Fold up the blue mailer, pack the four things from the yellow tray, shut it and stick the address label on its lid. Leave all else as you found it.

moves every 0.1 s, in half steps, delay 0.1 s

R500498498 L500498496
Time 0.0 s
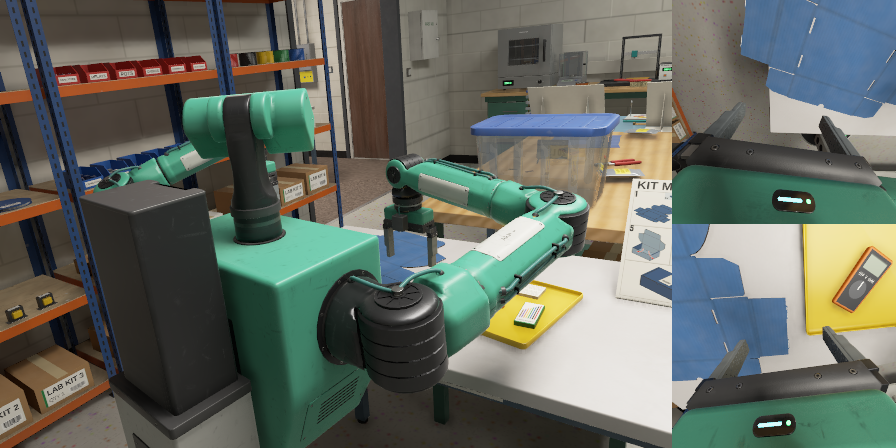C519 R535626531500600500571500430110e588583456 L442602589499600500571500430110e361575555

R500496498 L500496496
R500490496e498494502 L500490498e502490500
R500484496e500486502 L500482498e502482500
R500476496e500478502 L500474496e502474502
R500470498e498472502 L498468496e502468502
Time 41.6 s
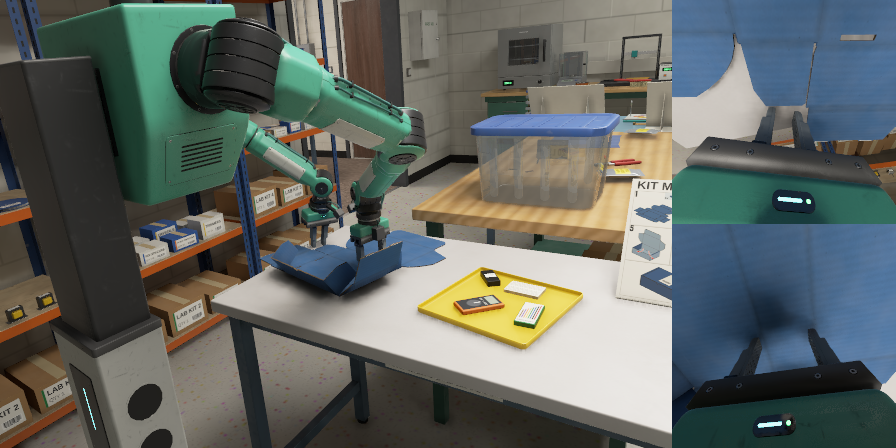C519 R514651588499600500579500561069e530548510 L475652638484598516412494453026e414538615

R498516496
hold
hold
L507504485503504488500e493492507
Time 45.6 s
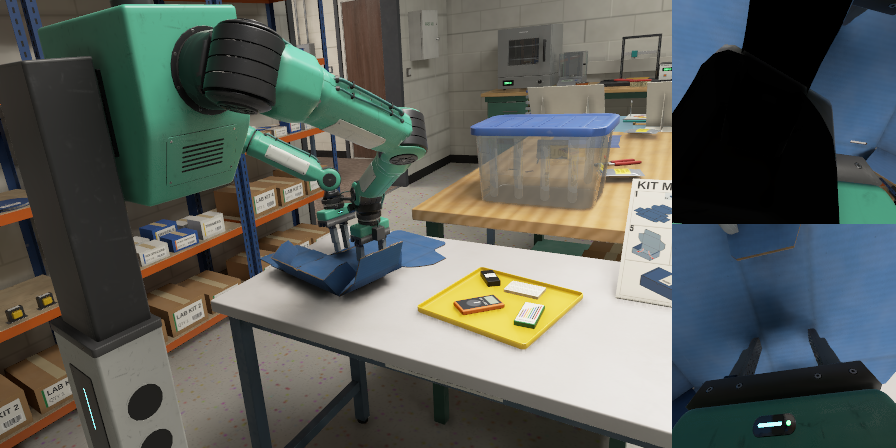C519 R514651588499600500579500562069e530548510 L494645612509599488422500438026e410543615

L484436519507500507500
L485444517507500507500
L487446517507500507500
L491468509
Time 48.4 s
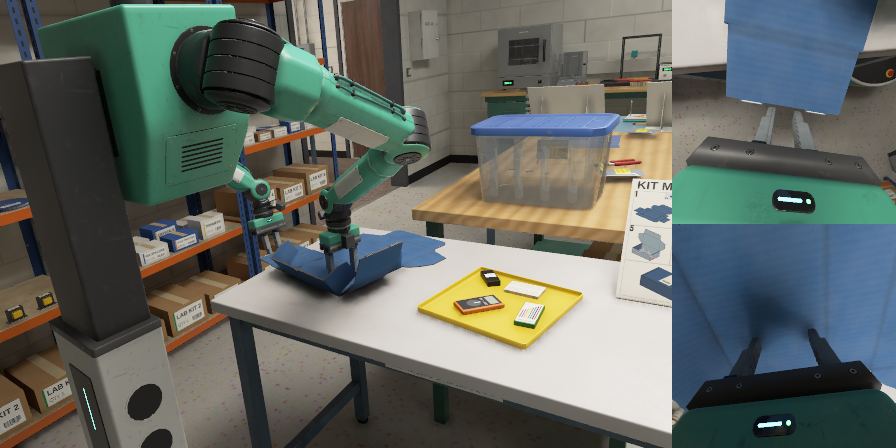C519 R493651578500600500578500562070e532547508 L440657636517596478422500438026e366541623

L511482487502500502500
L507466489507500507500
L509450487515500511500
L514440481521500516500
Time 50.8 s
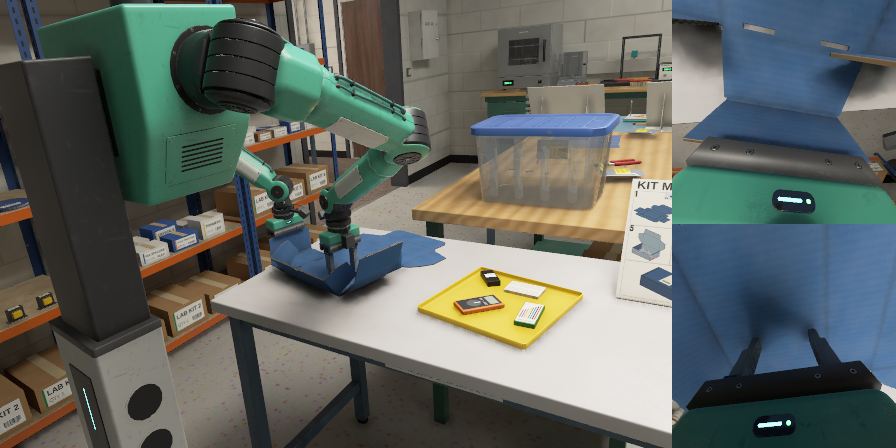C519 R493651578499600500578500562070e532547508 L452652620500600500422500438026e382535625

L504476494
L507468491
L511462487
L516460481493500493500
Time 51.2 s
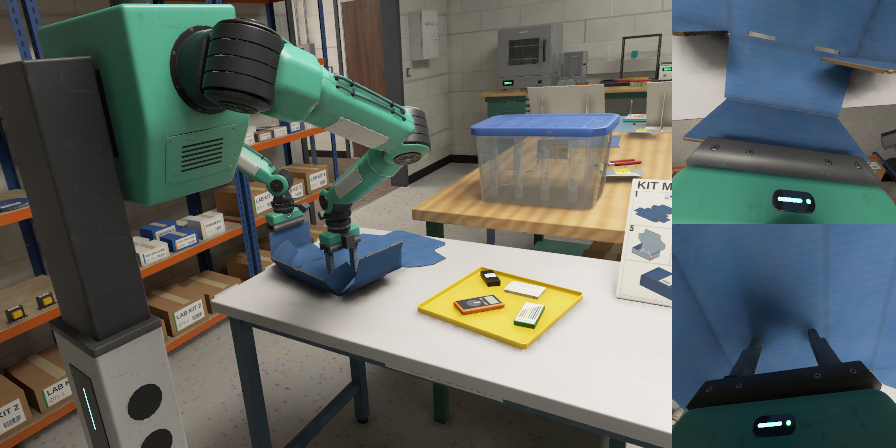C519 R493651578499600500578500562070e532547508 L453646619500600500422500438026e381532626

L520460476485500487500
L525468468479500484500e480494502
L532476458475500482500e488506499
L538486451479500484500e500510498
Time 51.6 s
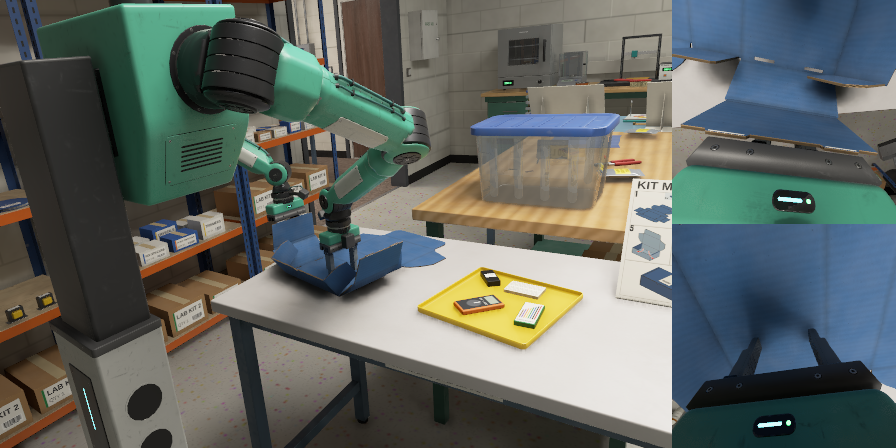C519 R493651578500600500578500562070e532547508 L458638613511598486422500438026e376530627

L540498449487500489500
L536500455493500493500
L525498466498500498500
L498486500504500502500
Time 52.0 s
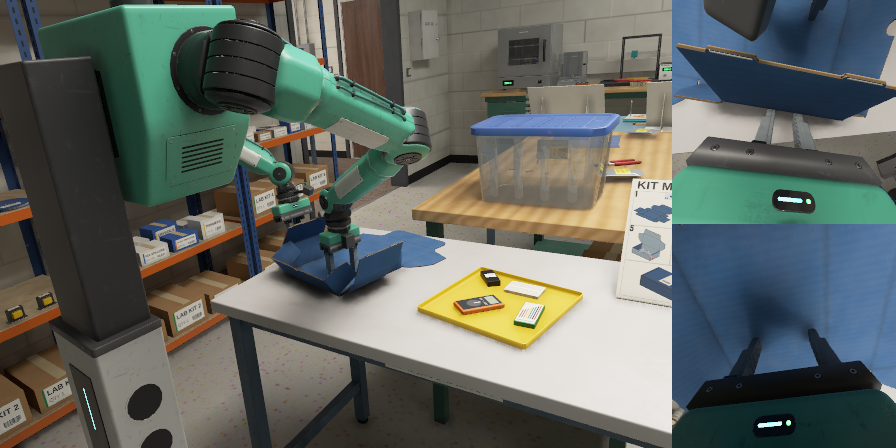C519 R493651578499600500578500562070e532547508 L465638605516597480422500438026e379532626

R502510496 L471472534509500507500
R500488498 L453460558515500513500
R500460498e514474501 L449448562519500516500e479448510
R500422498e526450500 L460422549523500518500
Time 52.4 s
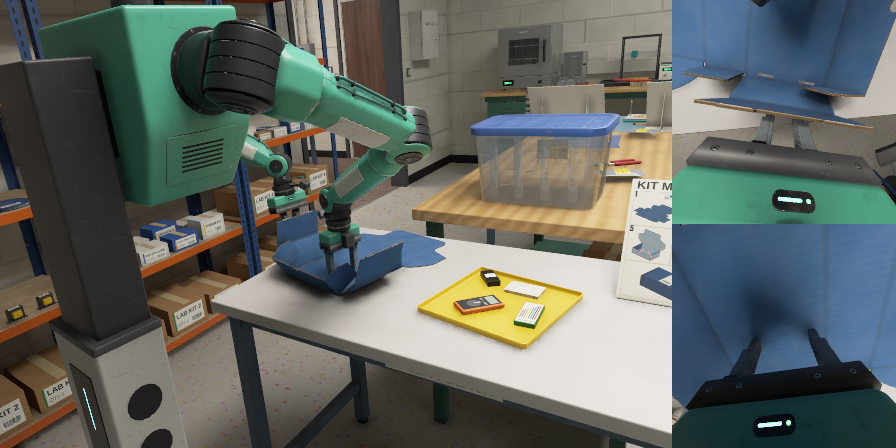C519 R493648579500600500578500562070e534545508 L457630615508599490422500438026e374524628

R500406496e528444498 L476408526521500518500
R500436494 L489436509513500511500
R500476496 L496476502506500504500
hold
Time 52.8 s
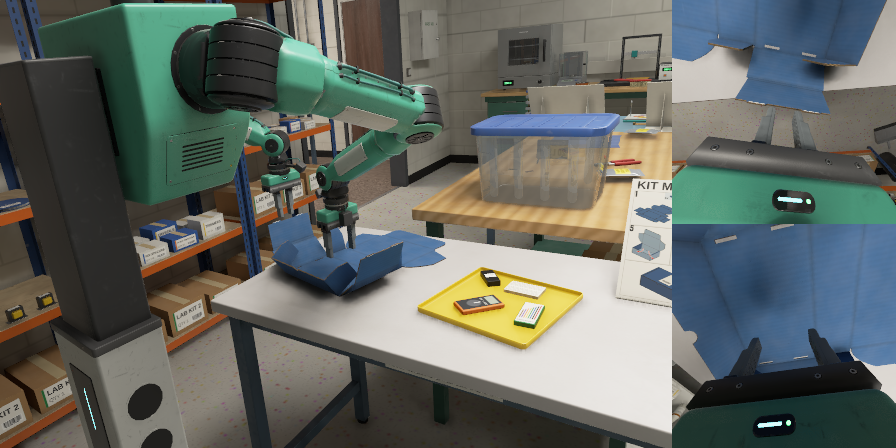C519 R493635578500600501578499562070e538537507 L454617619501600500422500438026e373515629

hold
hold
hold
R502498494 L500496494
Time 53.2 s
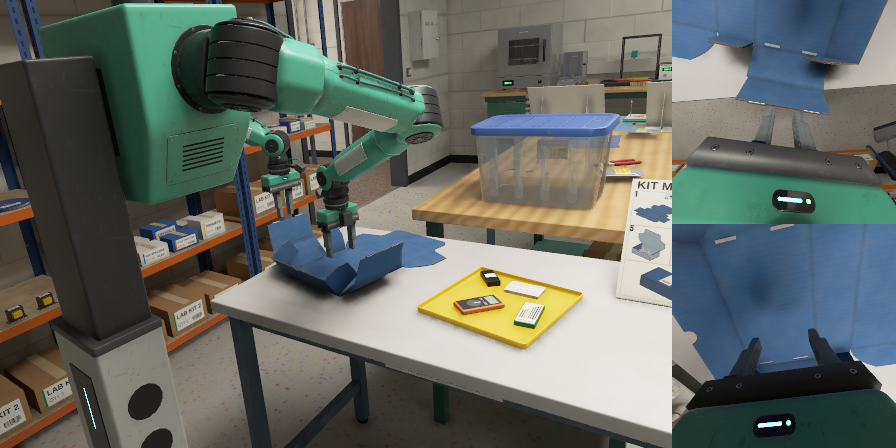C519 R493635578500600501578500562070e538537507 L454618619500600500422500438026e374515629

L500496494
hold
hold
hold
R487468487500512500540 L547496494500500500540
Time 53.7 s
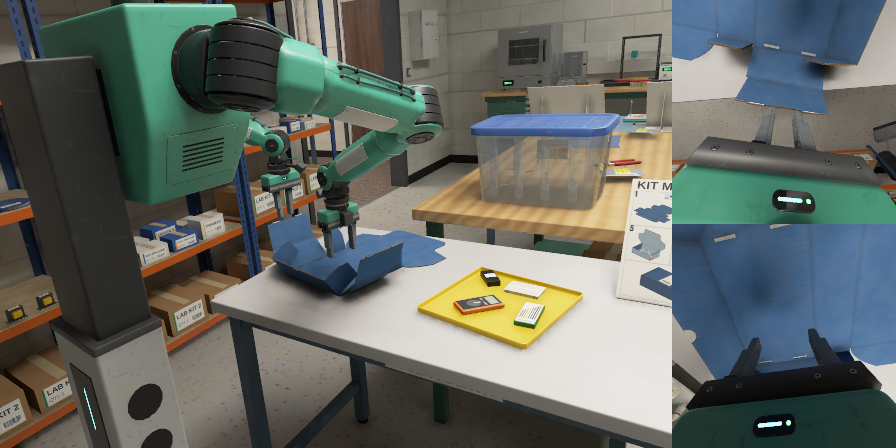C519 R493635578500600501578500562070e538537507 L454617619500600500422500438026e374515629

R474444478500522500500 L593492490500500500540
R466454471500530500500 L617490488500500500540
R459484466500536502500 L615494489500498500524
R453496466500540500500e496510502 L611500491e607518473
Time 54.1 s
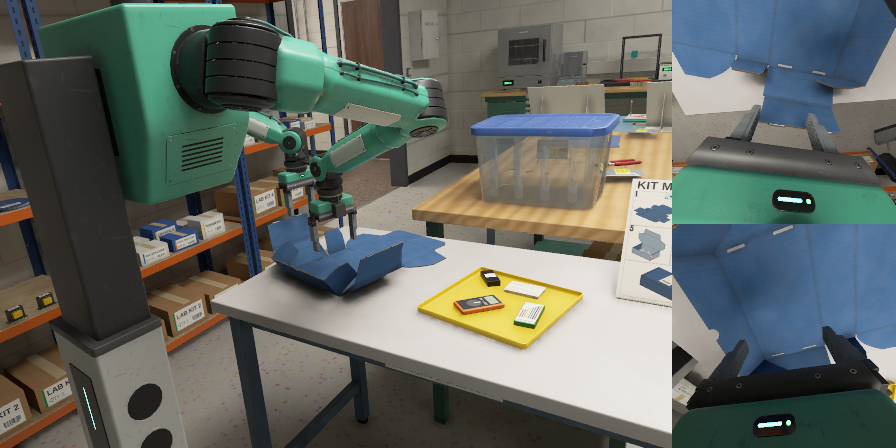C519 R489627575500600501586499550110e540534506 L470617618500600499422500438078e388518628

R451498466500540500500e494512502 L603512492e605522469
R451498464500538500500e494516500 L573544494
R453502464500540500500e492520499 L539576495
R453512466500540500500 L512596497
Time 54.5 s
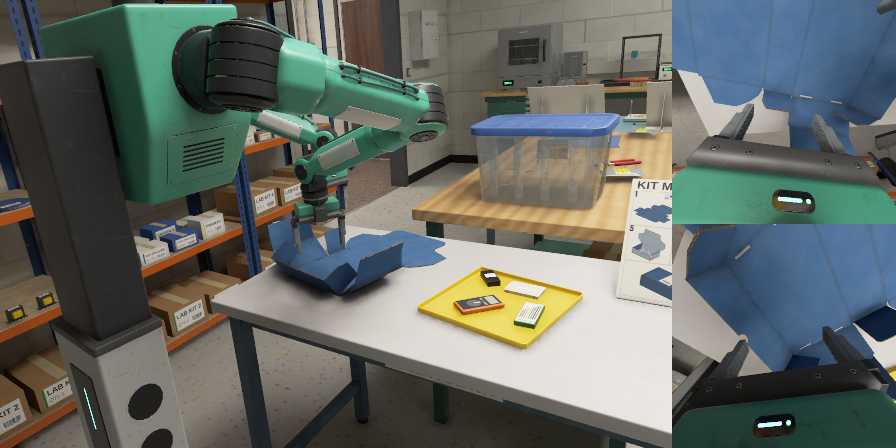C519 R478627567500600501598499520110e539537506 L492623616499600499422499437086e410526620

R454528468500536502500 L500600500
R468554477500522502500 L496602500
R487572489500510500500 L496596500e523564466
R498552496 L496568500502500500500e520544472
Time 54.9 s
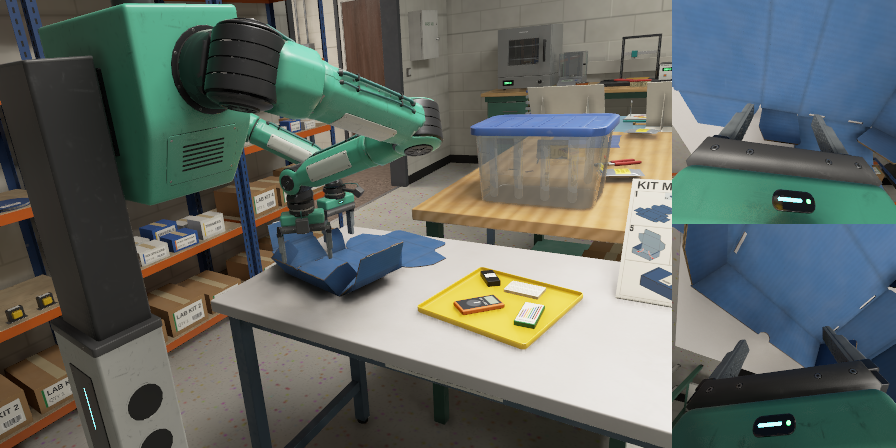C519 R470633562500600501600500499110e537544505 L493642616500600499422499437086e414537615

R502518498 L498536500
R511496507 L498518498
R523490516 L498516498
R530486525
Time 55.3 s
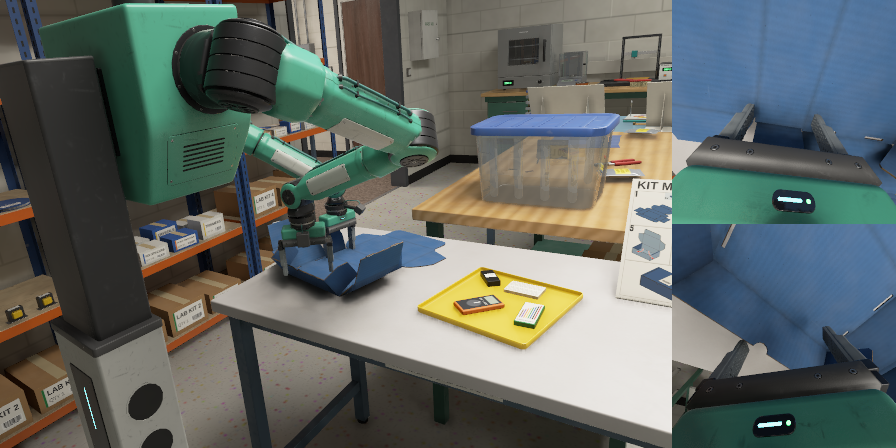C519 R471640562500600500600500497110e535548504 L493652616500600500422500437086e416543612

R534486525e508482505
R534488525
R530494523
R519512514
